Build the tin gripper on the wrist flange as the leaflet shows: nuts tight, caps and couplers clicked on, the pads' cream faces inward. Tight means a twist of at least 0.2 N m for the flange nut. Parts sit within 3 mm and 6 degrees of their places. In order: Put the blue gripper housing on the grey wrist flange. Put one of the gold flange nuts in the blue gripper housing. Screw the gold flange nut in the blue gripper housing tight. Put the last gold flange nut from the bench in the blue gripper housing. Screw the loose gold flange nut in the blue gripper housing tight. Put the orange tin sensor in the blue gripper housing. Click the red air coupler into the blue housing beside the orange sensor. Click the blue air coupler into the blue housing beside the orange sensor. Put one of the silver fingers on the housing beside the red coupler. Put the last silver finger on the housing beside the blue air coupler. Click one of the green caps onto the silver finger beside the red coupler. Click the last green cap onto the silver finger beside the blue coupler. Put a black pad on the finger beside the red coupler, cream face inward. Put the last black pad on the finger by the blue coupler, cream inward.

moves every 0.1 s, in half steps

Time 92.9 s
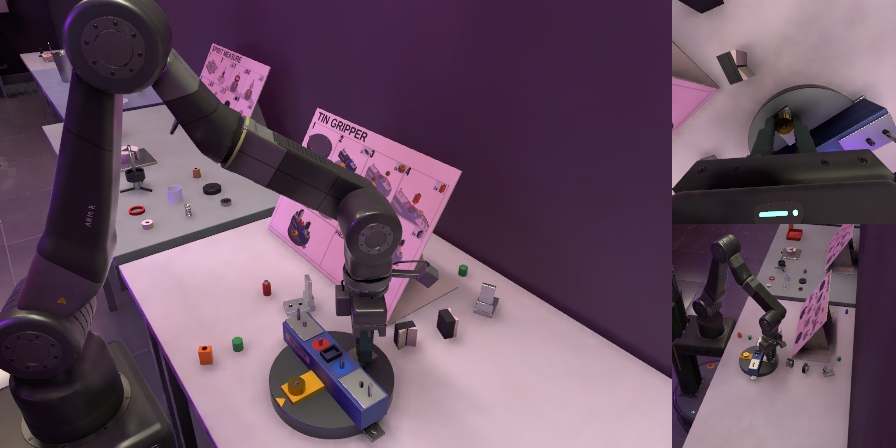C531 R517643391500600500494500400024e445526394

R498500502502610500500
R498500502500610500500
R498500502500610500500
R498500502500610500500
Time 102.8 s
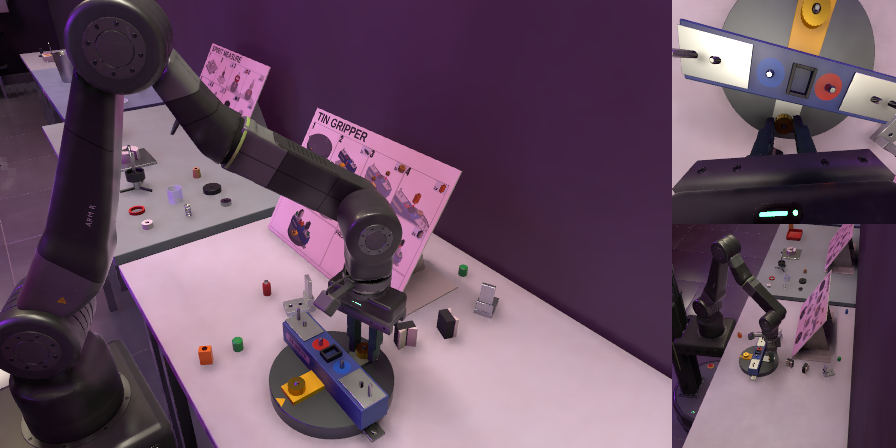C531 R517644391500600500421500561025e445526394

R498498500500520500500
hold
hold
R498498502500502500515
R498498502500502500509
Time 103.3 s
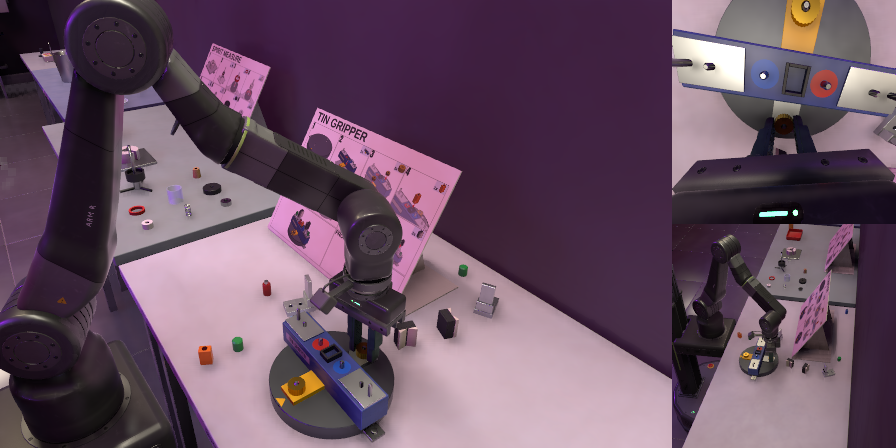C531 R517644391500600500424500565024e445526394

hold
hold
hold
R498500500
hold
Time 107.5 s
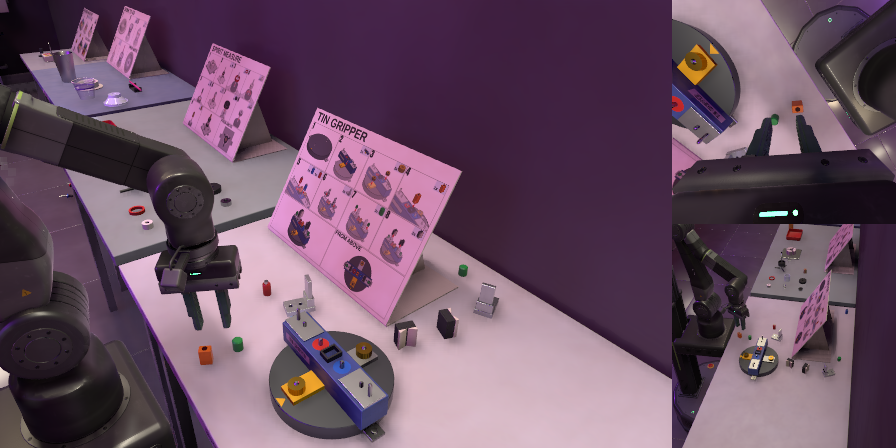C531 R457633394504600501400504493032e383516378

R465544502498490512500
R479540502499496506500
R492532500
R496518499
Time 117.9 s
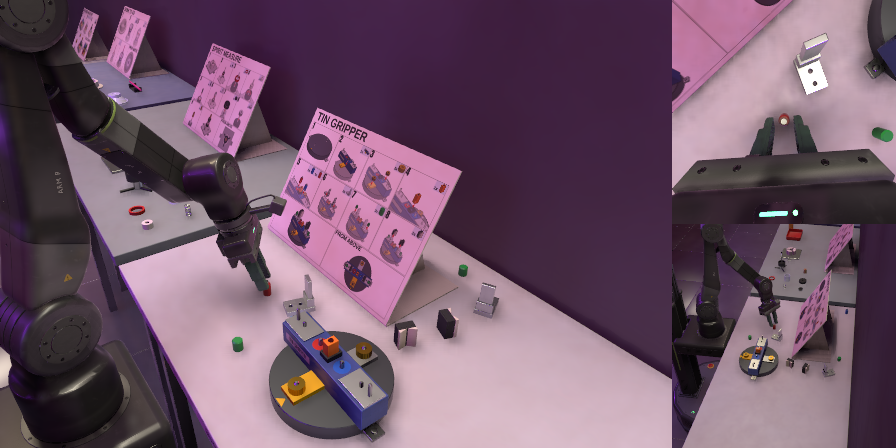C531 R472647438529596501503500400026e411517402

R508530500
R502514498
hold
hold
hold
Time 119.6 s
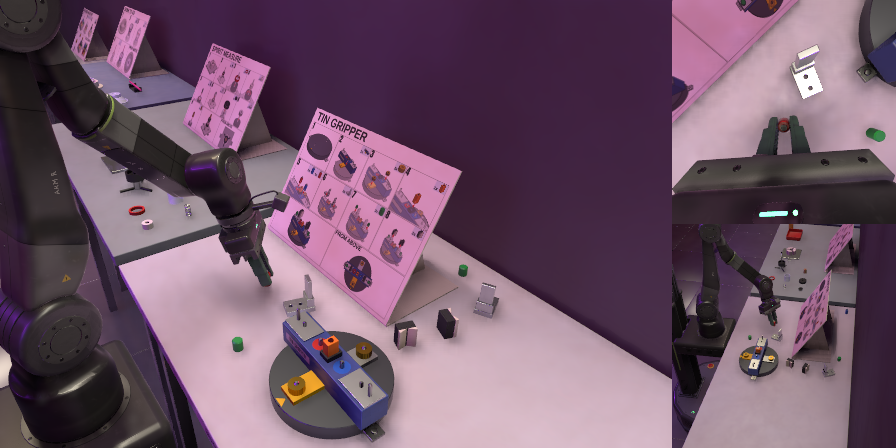C531 R473641437530596500498500400015e409516399

R531430441500524502500
R540442426500528502500
R546454417498530500500
R549460412498530500500
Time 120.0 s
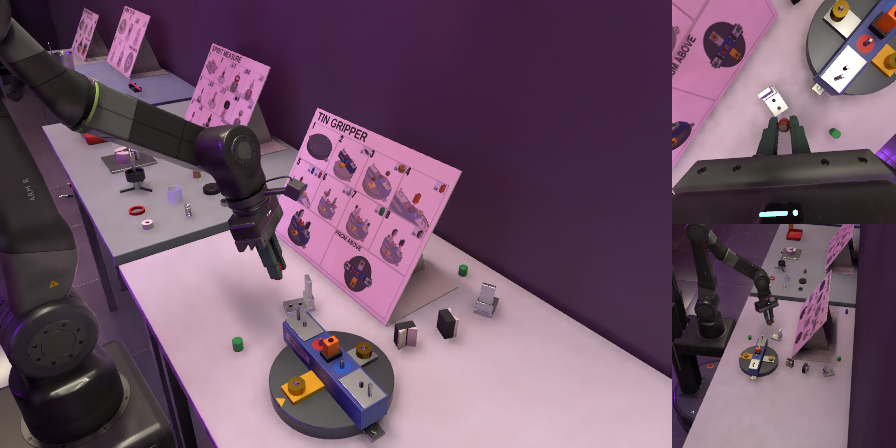C531 R482628422527596495479501402015e403515389

R550464410498530500500
R550468410498530500500
R550472410498530500500
R550482410496528497500
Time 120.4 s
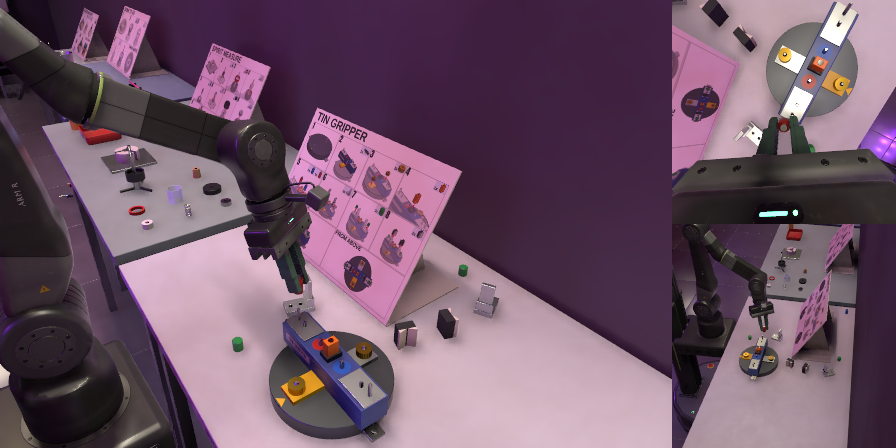C531 R492621402525596489458501409015e403515388

R546506417496526497500
R537530432496522497500
R524540460498514498500
R509540483498508498500
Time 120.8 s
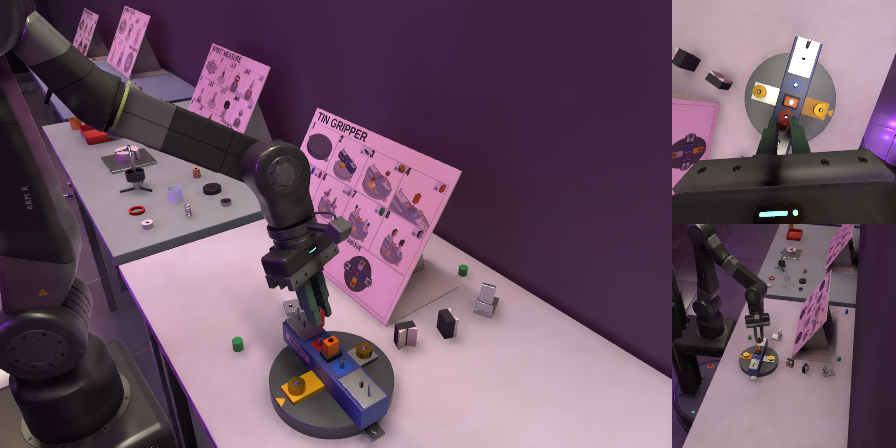C531 R500625388524596484444500417015e411516390

R501524496
R498508500500500500500
hold
hold
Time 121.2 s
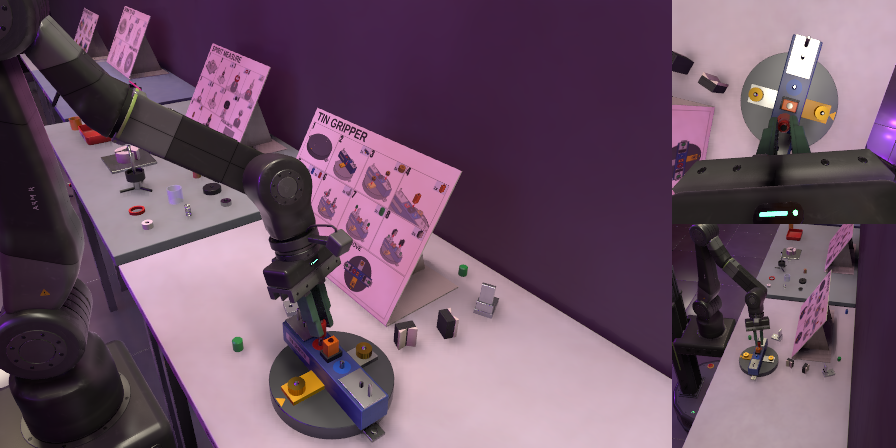C531 R500628388524596484443500418015e414516390

R500508502
R498516502
R498520500
R498518500
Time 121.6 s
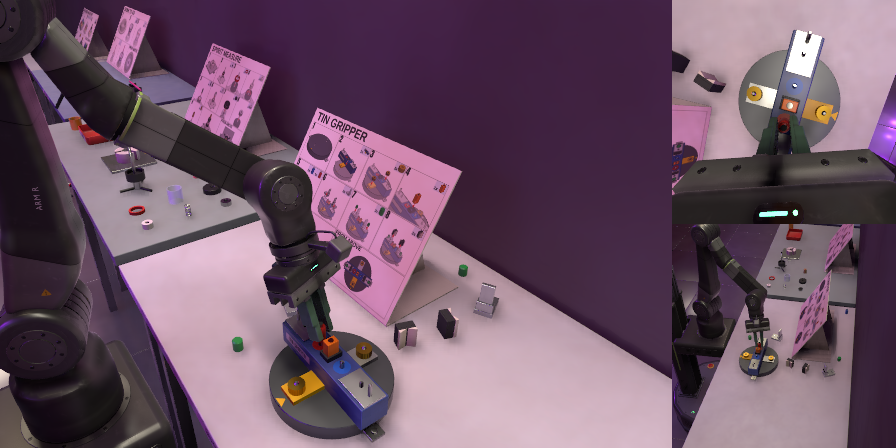C531 R500631388524596484443500418015e416517391

R500518500
R500516500
R500510500
hold
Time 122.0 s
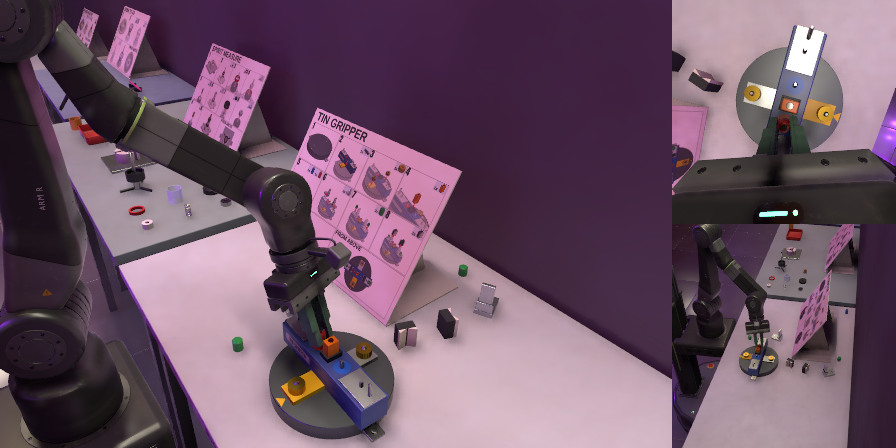C531 R500634388525595483443500418015e417517391

hold
R500502500
R500496500
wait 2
R500496500500500500515
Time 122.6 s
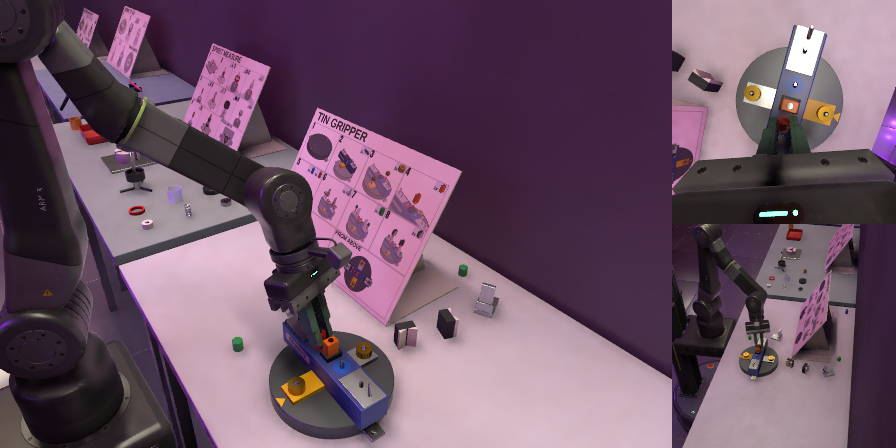C531 R500634388524596483443500418015e417517391

R500496500500500500507
hold
hold
hold
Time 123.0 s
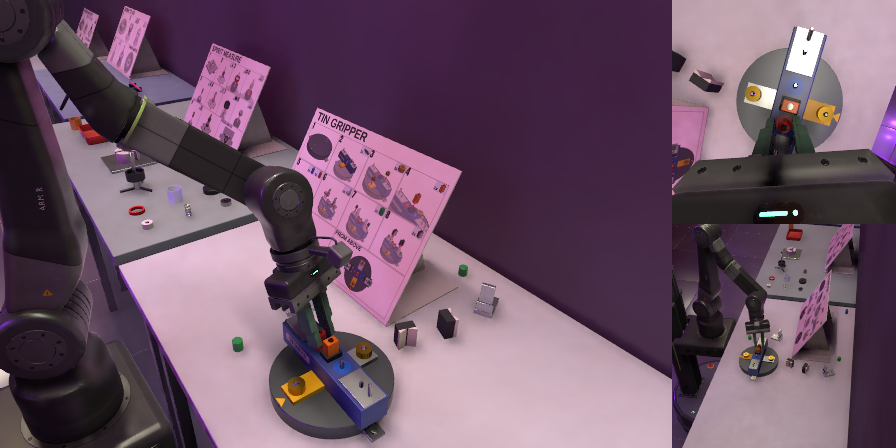C531 R500633388524596483443500418022e417517391

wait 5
R498498502
hold
hold
hold
R498478500500500500506
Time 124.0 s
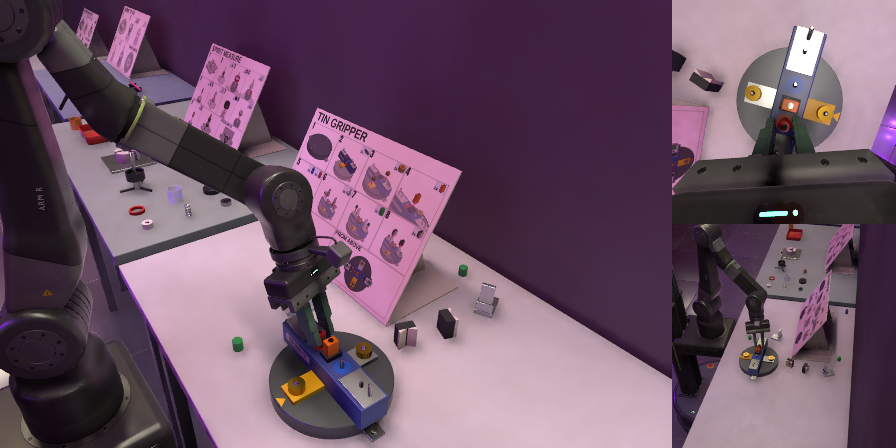C531 R500633388524596483443500418022e417517391

R497458506
R486454530
R475460558498500498500
R467466579
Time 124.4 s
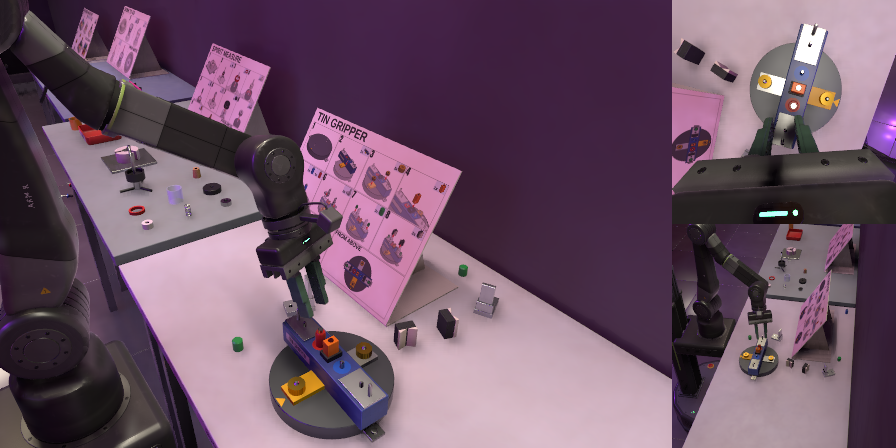C531 R496623396525595483443500418028e409516390

R463472591497500495500
R464476597497500495500
R464478597497500495500
R464480597499500496500
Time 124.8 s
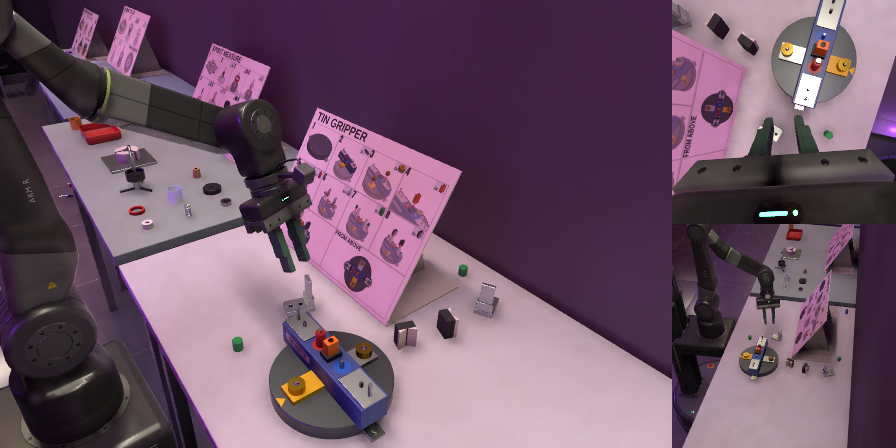C531 R489618417529594480443500418028e404515390

R464480597499498496500
R465480599497498495500
R467482600497500495500
R467486602497500495500
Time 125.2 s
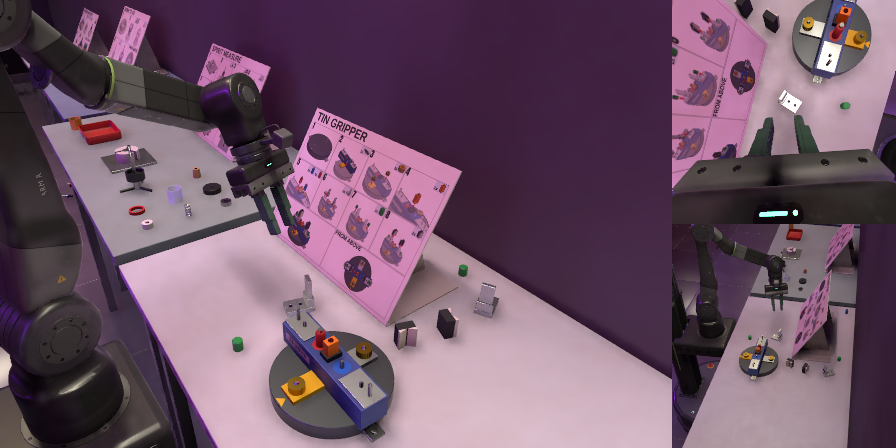C531 R481613439533592477444500417028e405516394

R469488602497498493500
R471488602497498493500
R471490600497500495500
R473496601497500495500
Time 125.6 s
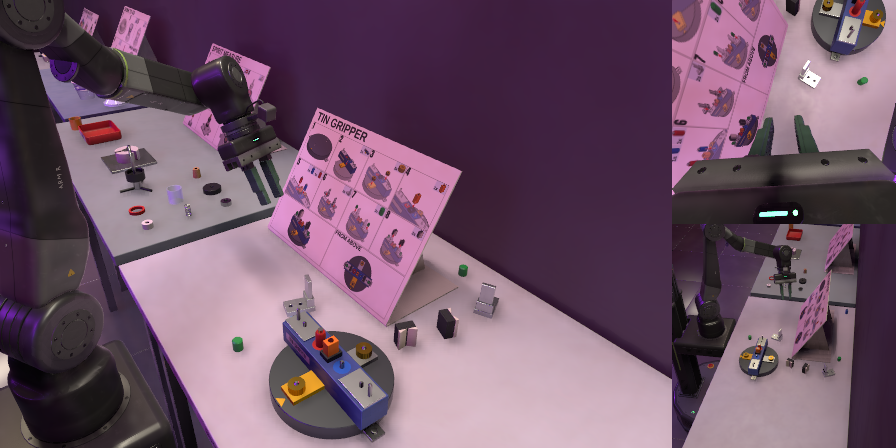C531 R474611461537589475444500417028e408517405

R475498603497500495500
R477500603499500496500
R479504602499498496500
R483510601499498496500
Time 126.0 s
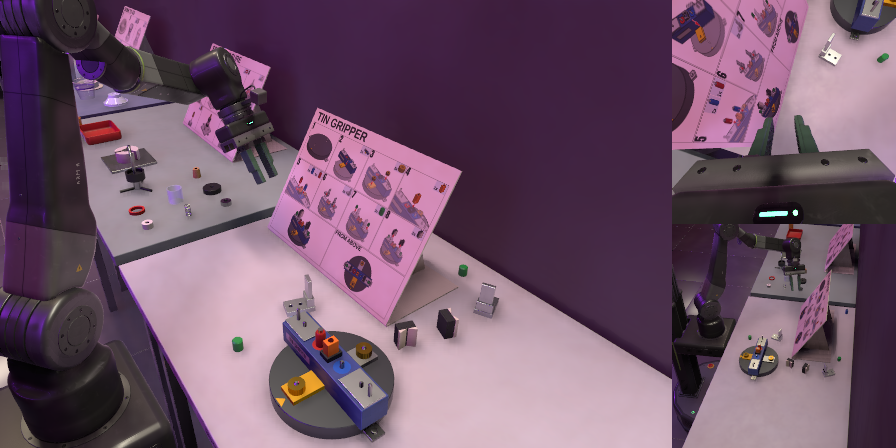C531 R469612484541587473445500417028e409522422

R485514601498500498500
R491518602
R495522603
R504526600
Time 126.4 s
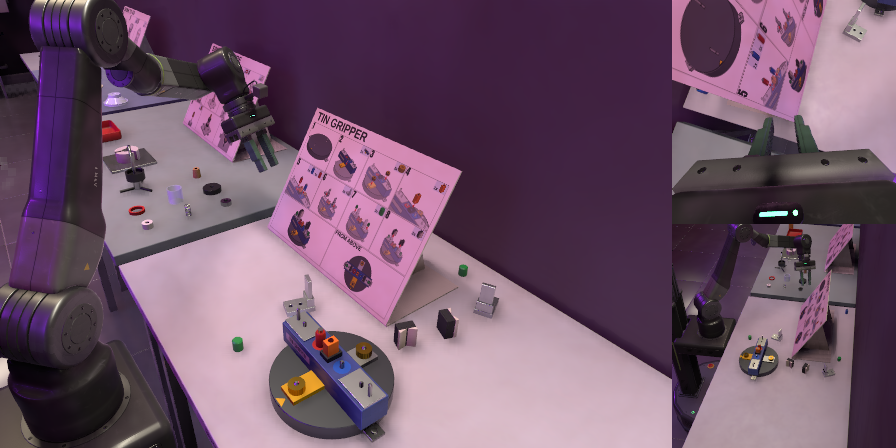C531 R468616507541587472444500417028e411531441

R512526598
R525528594
R538530589
R557532578
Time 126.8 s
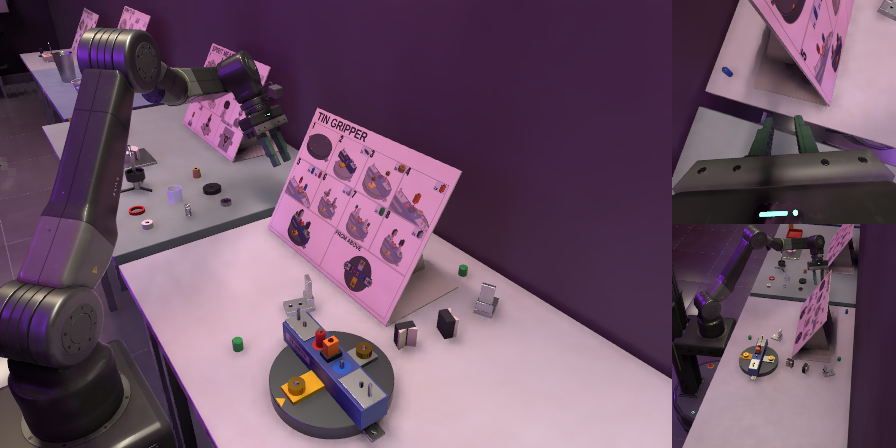C531 R474623528541587472444499417028e415546460

R571532564
R586532549
R595530536500498498500
R599530525
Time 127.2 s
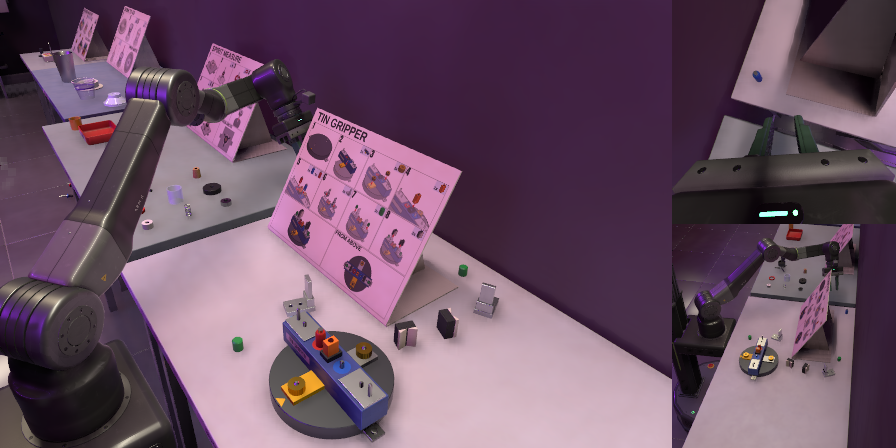C531 R493630538541587472445499417028e426565473

R597532516
R592530499
R583528483
R559524478
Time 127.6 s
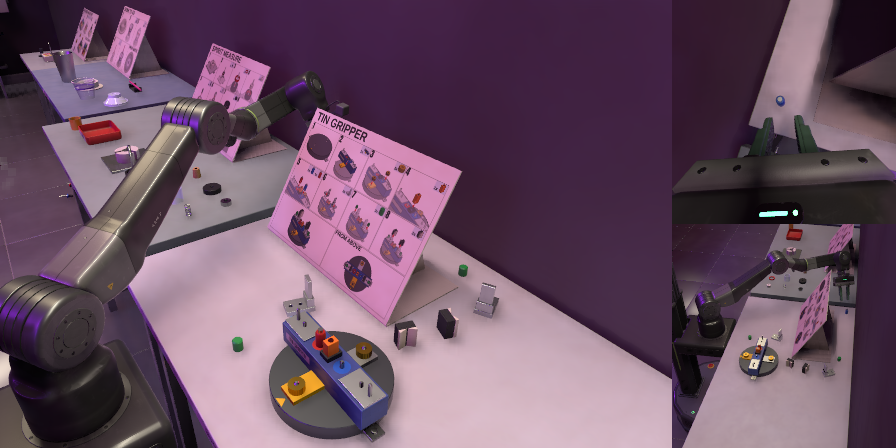C531 R512637538541587472445500417028e438580477

R534522482
R512512490
R503502494
hold
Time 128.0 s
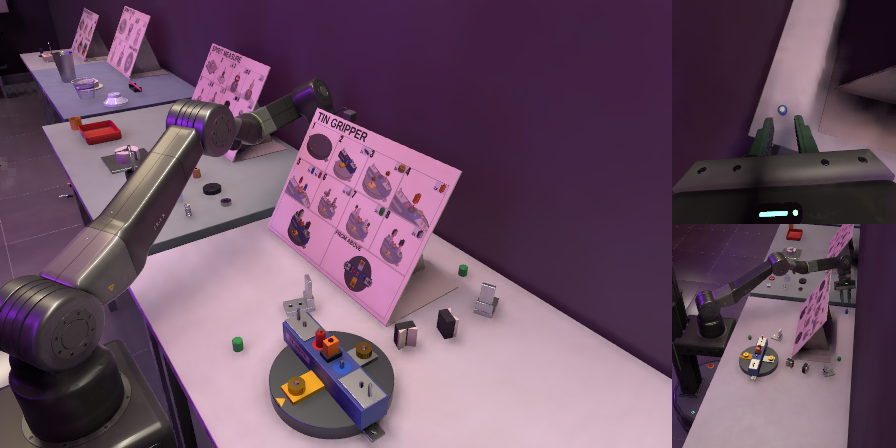C531 R515640537542587472445500416028e440581476

hold
hold
hold
R501496496
R501496494
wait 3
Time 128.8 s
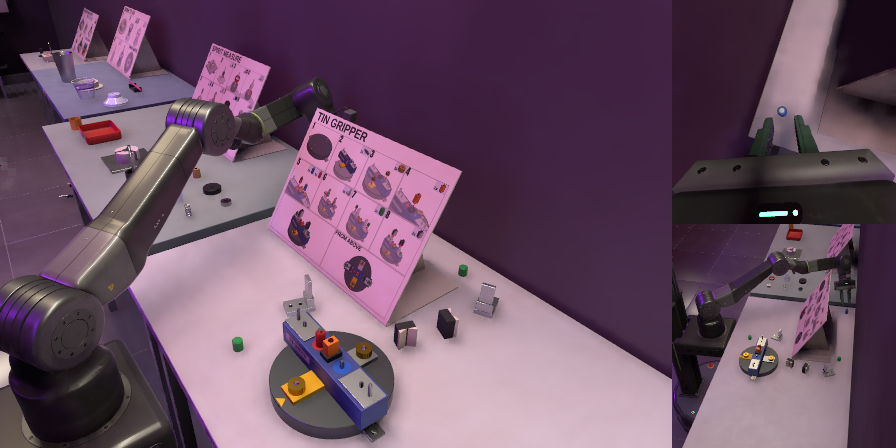C531 R515639536542587472445500416028e440581476

R507510493
R516522491
R521532488
R519534487
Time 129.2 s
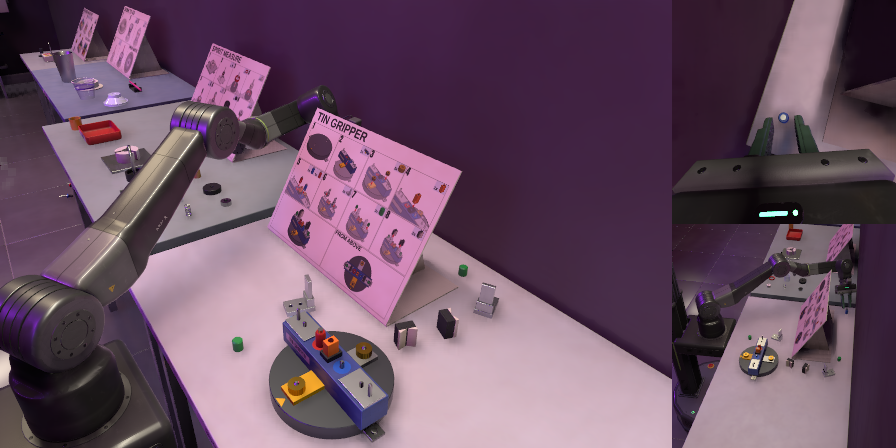C531 R519645535542587472445500416028e442582476

R514530488
R510522490
R505510493
hold
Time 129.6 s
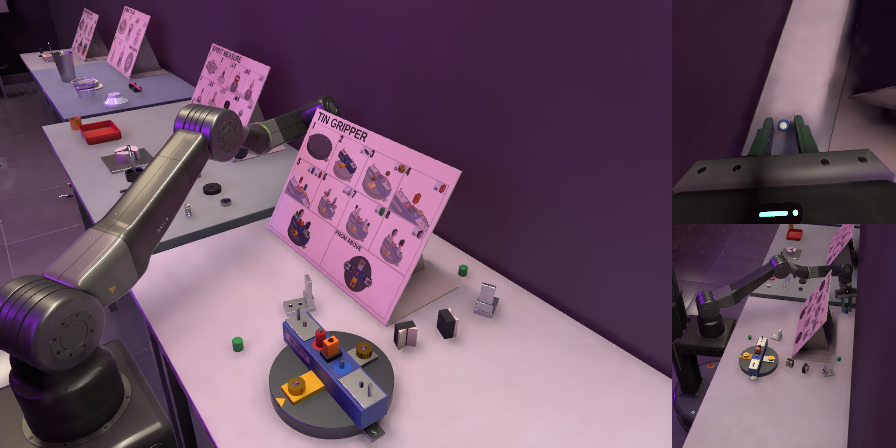C531 R521649533542587472445500416028e444584476

hold
R498498498500500500472
hold
hold
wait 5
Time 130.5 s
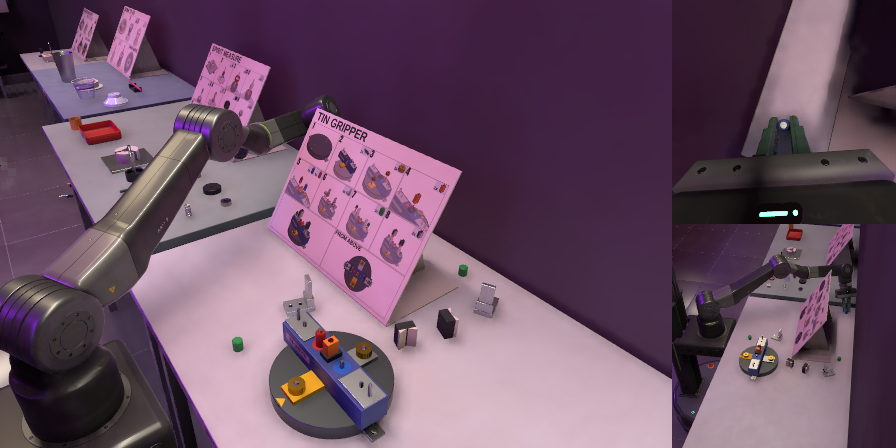C531 R520649533542587472445500416015e443584476

R493480503
R482462511
R458454529
R433458540
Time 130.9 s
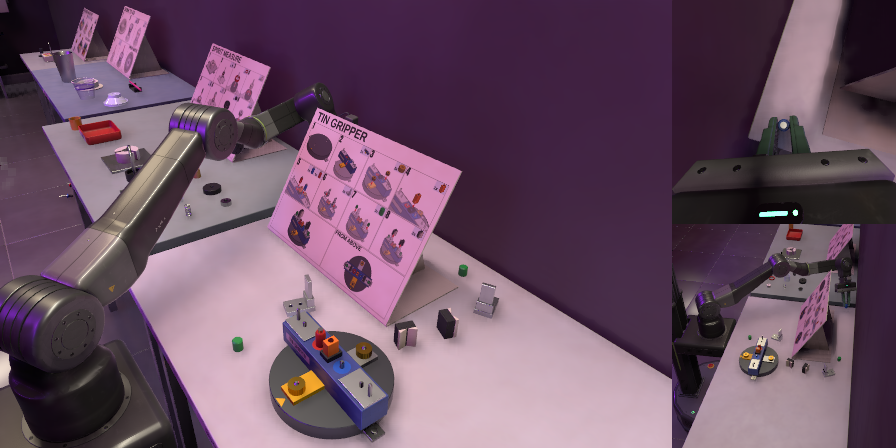C531 R514642538542587473445500416015e441583477

R410462534500502500500
R400462514
R396464493500504500500
R396470480
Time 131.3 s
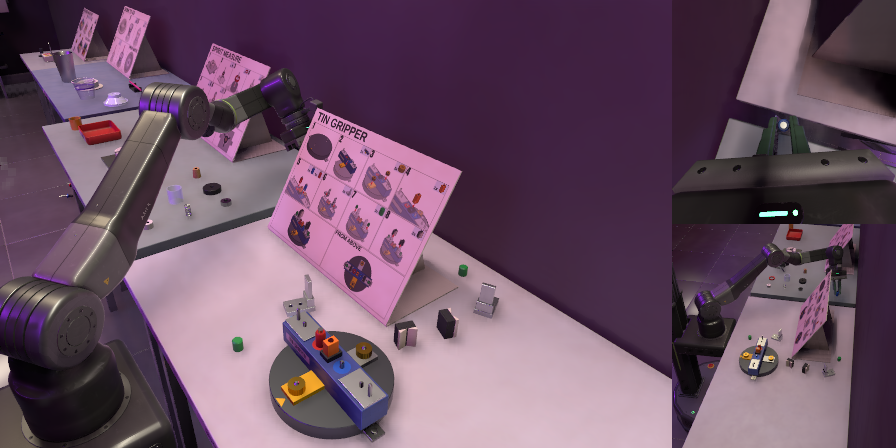C531 R492634541542586471443500418015e429573477

R398474471502504502500
R400474459502506502500
R409470444500506502500
R421466430500506502500
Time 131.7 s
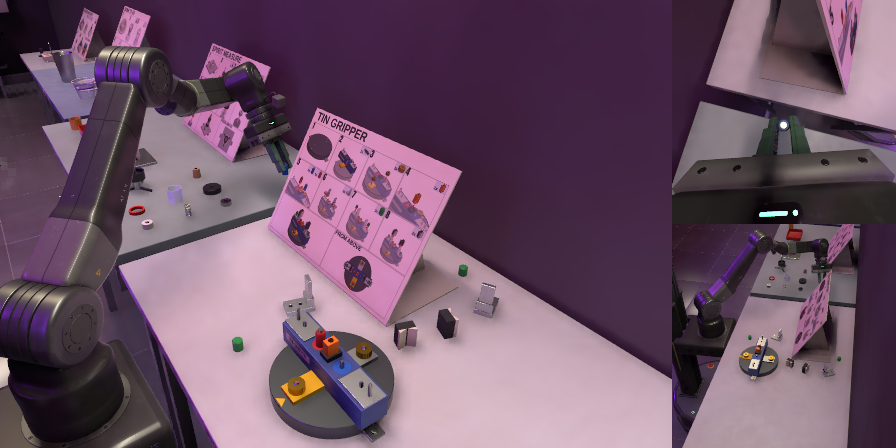C531 R472629531540587471441500419015e417555467

R445464414500506502500
R468462400500508500500
R491462397500508500500
R507460396500506502500
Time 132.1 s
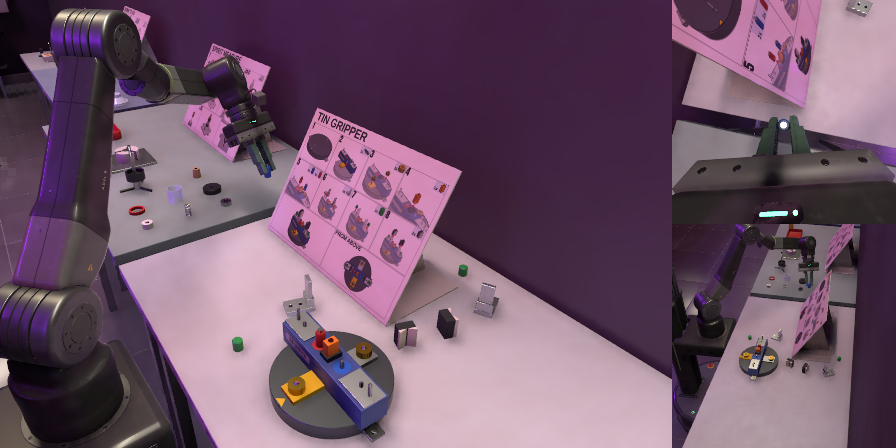C531 R466621510539587469437501422015e412538451

R520462394500506502500
R526464395498508500500
R531464398498508500500
R537466399500506500500
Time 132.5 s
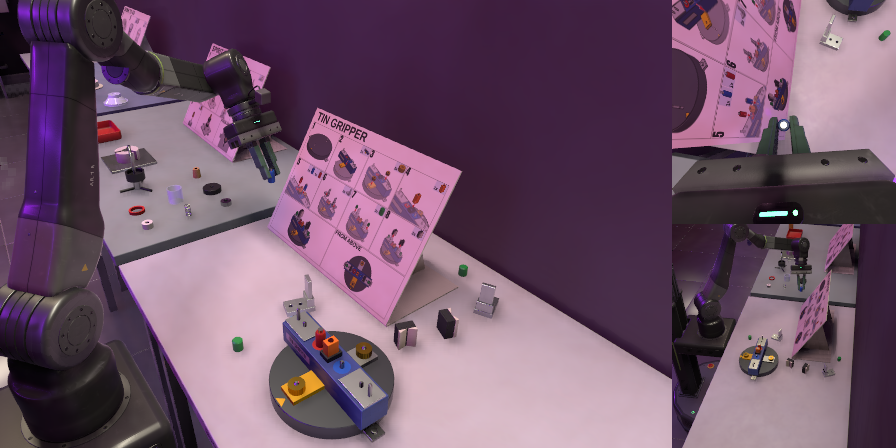C531 R472613488536587467433500426015e413527434

R543466400500506500500
R545466401498506500500
R547468403498508500500
R547470403500508500500
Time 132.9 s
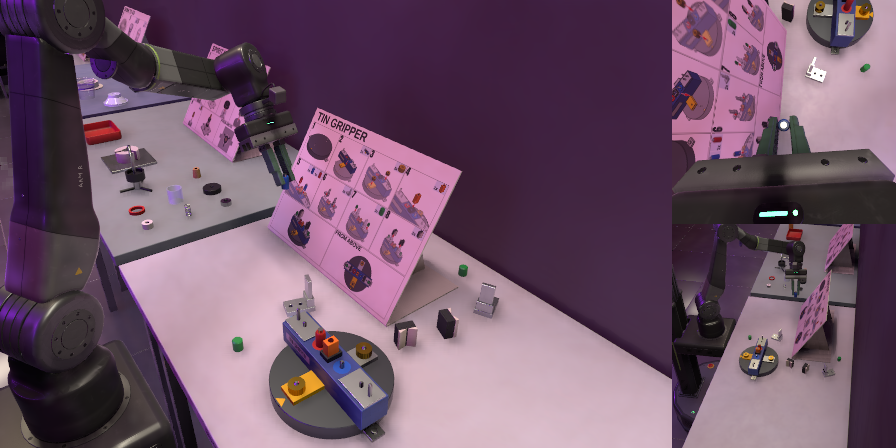C531 R482607467534587465429500429015e413521419

R547472401500506500500
R545474401498506498500
R545478401498506498500
R545482401498506500500
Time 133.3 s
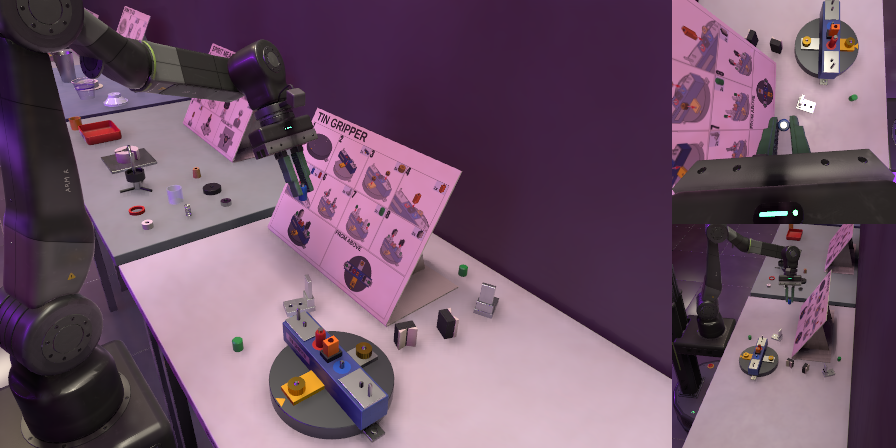C531 R492602445533587463426500433015e413518407

R543486398498506500500
R542490398500506498500
R538496395500506498500
R536502395498506500500
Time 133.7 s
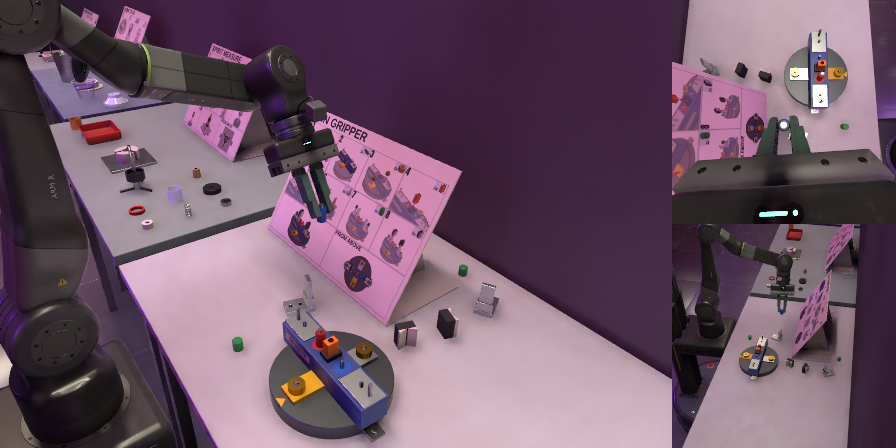C531 R501601422532587462423500436015e412517398

R534514396498506500500
R529524400498506498500
R520538402498506498500
R514550405498506500500
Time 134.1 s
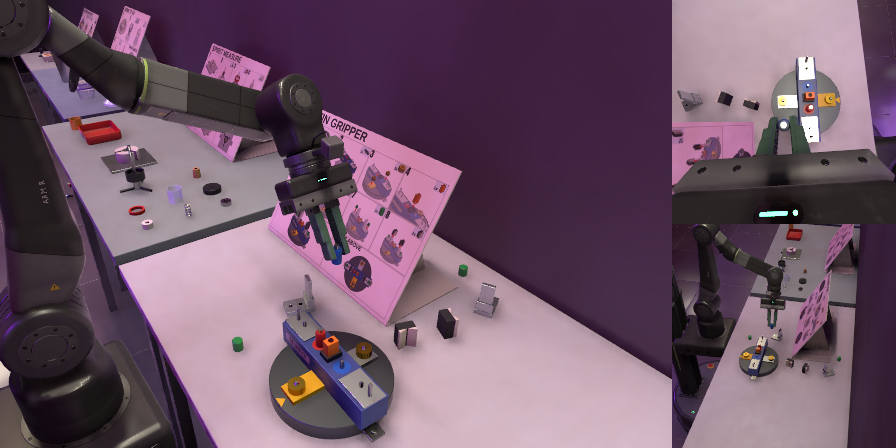C531 R506607400530587460420500440015e412516394

R509560408498504500500
R506566414498504500500
R505566420
R505560428500502498500
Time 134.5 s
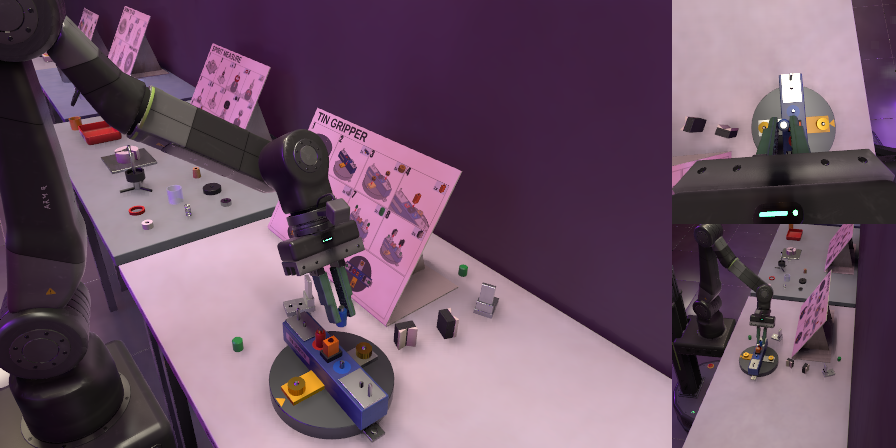C531 R508621382529587459419499442015e417517393

R502550447
R500538469
R501522486
hold
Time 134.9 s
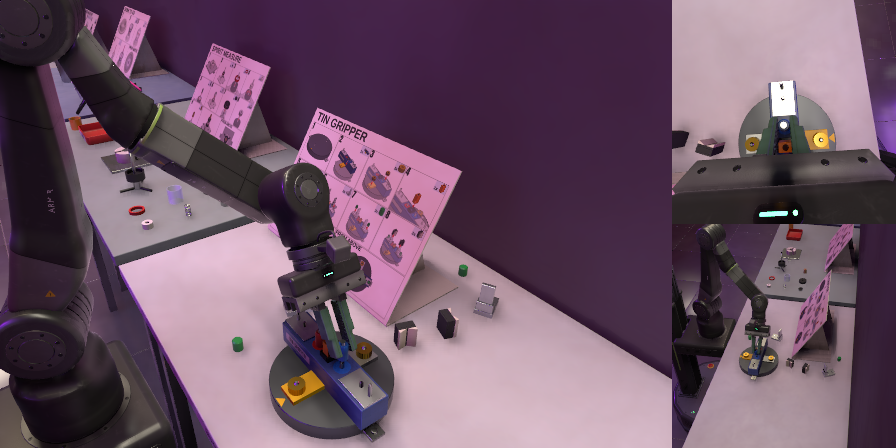C531 R508628375529586459419500442015e422518392

hold
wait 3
R499500504
hold
hold
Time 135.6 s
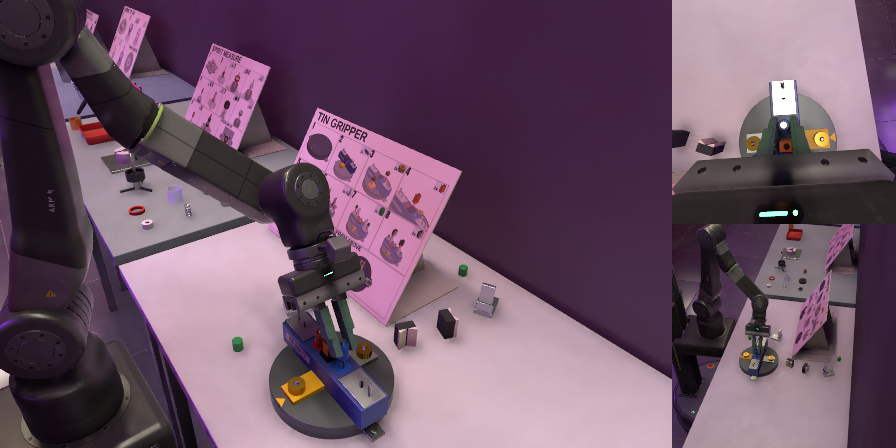C531 R509628376529586459419500442015e423518393

hold
R496508501
R495516503
R498518502
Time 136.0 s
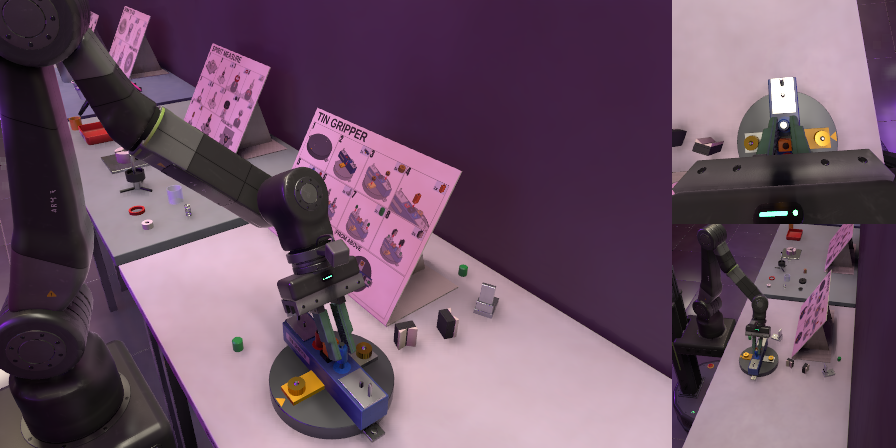C531 R508630376529586459419500442015e424518393

R498518500
R498520500
R500518500
R500510500
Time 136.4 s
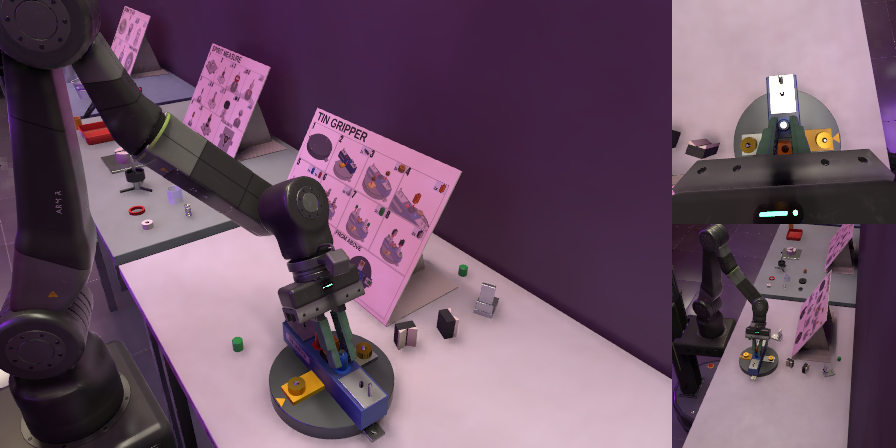C531 R508633376529586459419500442015e426519394

hold
hold
R498502502
R498496500
hold
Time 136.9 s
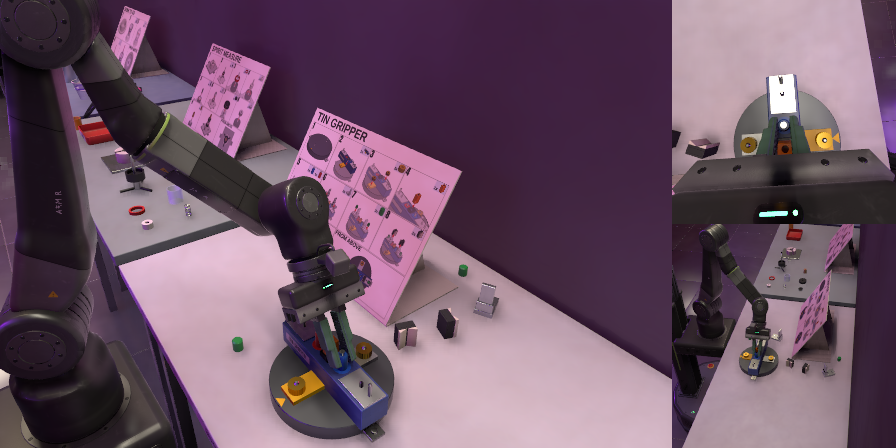C531 R508633376529586459419500442015e426519393

hold
R498496502500500500515
R498496502500500500507
hold
hold
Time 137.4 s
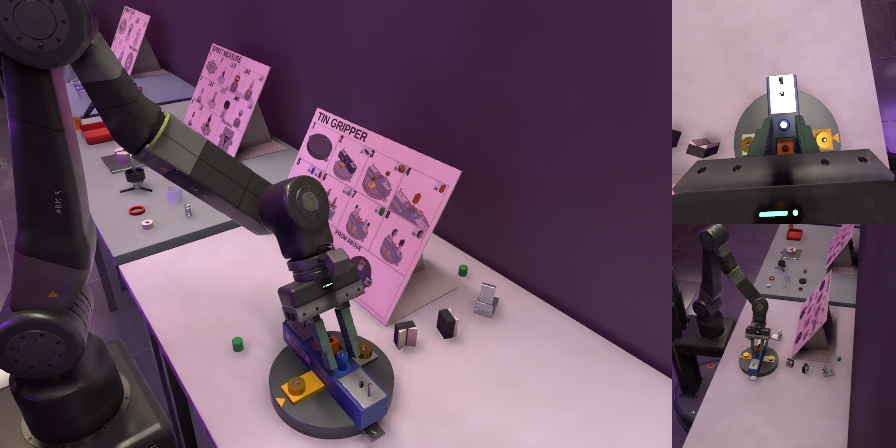C531 R508633376529586459419500442028e426519393

hold
hold
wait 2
R498480500
R498462500
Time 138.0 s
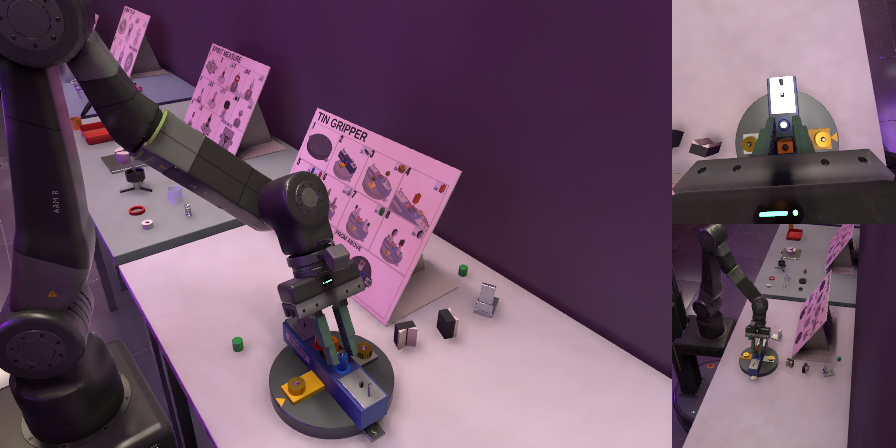C531 R508630376529586459419500442022e425518393

R498446500
R500442500
R500450500
R498464500
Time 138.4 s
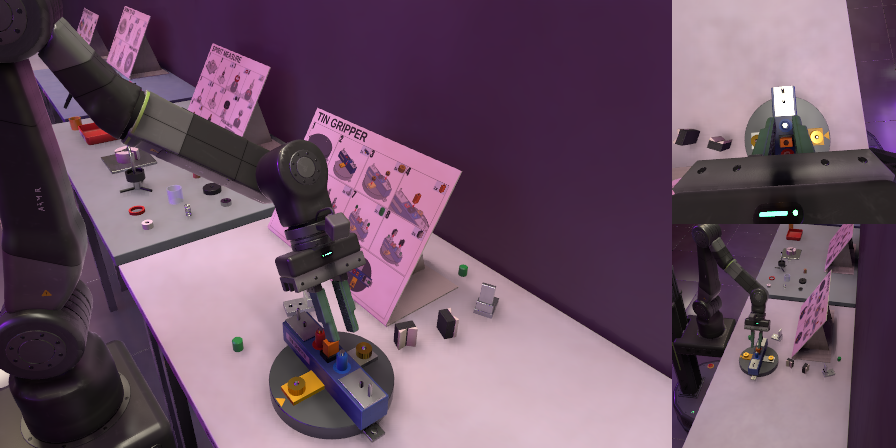C531 R508619376529586459419500442022e417517391

R498482500
R500494500
hold
hold
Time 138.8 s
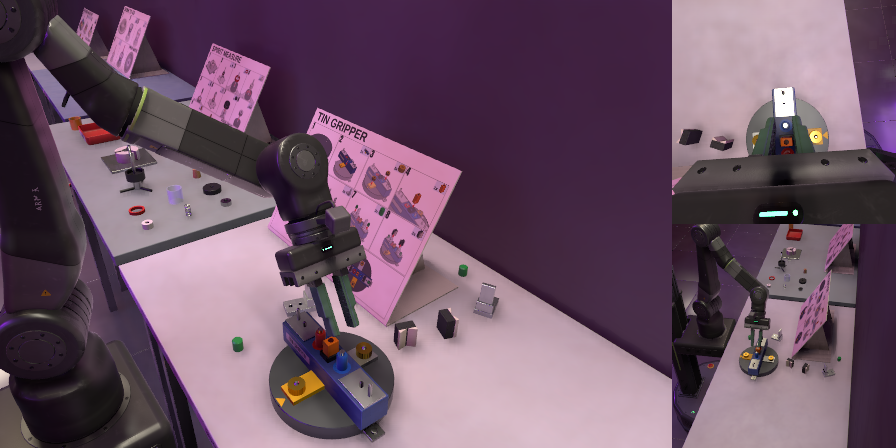C531 R508618376529586459419500442022e416516391

hold
B500495500
B499487500
B498477500
B498467500
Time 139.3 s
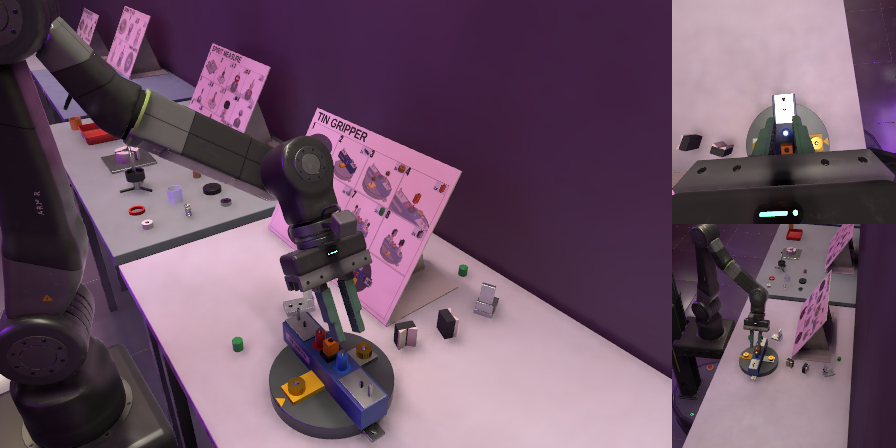C531 R511618372529586459419500442022e419517386

B498459500
B498452500
B497445499
B497440499
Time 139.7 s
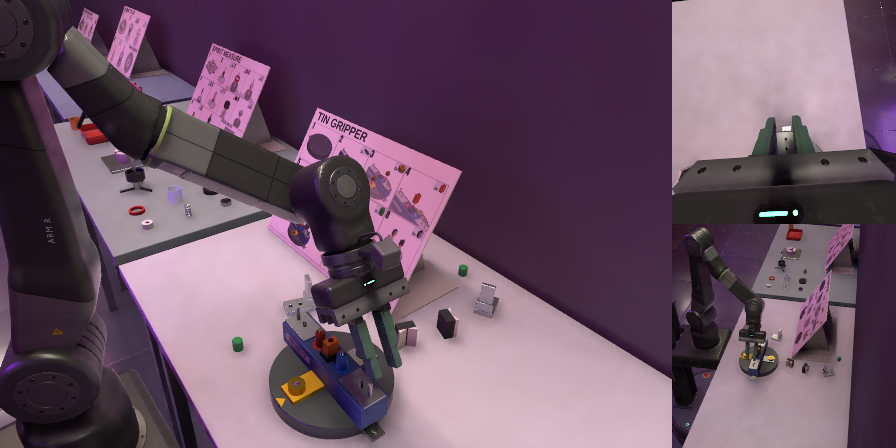C531 R523618355529586459419500442022e430516369

B496436500
B496433500
B496431500
B497431500
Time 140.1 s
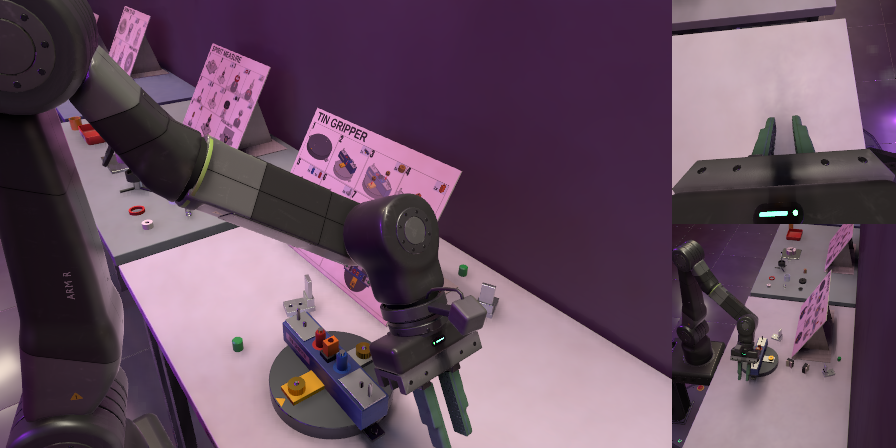C531 R540618331529586459418500442022e447517346

B497433500
B496436500
B496440500
B497446499
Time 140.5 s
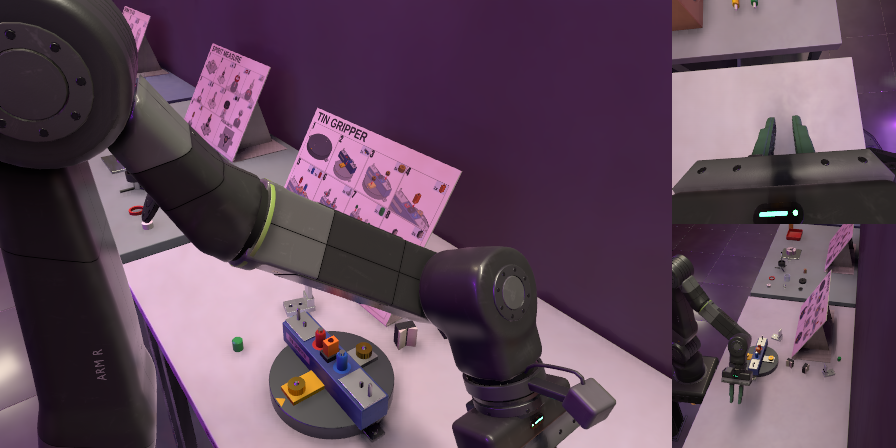C531 R556618307529586459418500442022e463517322

B498452499
B498460500
B498468500
B499477500
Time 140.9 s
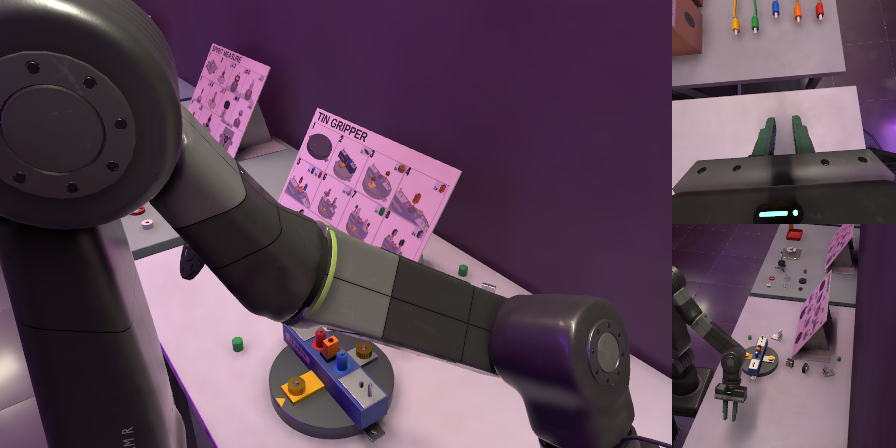C531 R566618292529586459418500442022e474516307

B499486500
hold
hold
hold
